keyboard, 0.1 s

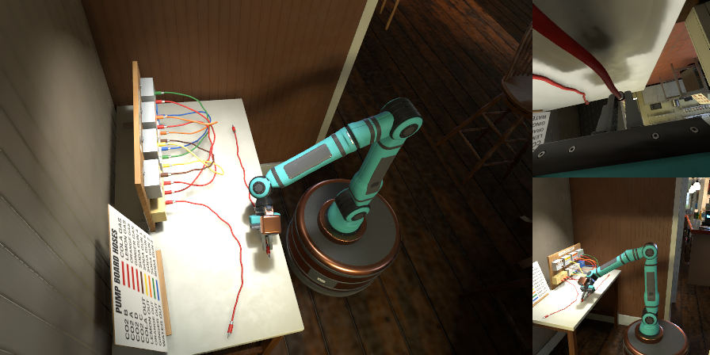R 150 1177 534, 17 57 -80, 98 0 21, 13. Camera 1229, 10 81 58, 99 -12 0

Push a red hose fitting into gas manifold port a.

> a3 r27 s9 e2 x13
